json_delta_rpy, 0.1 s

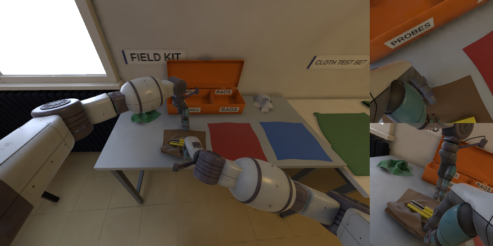R 547 -5 881, 20 21 -96, 98 1 21, 0, tips 20 48 154, 31 64 155, 6 62 154. L 728 -8 873, -67 -13 -73, -74 0 67, 20, tips 21 -38 154, 30 -78 154, 6 -78 154. Base. Head 0 45. Camera 196 0 1447, 71 0 -71, 0 -100 0

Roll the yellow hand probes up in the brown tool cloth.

{"left": {"position": {"x": -1.2, "y": 0.5, "z": 1.2}, "rotation": {"roll": 0.0, "pitch": 1.0, "yaw": 0.0}}}
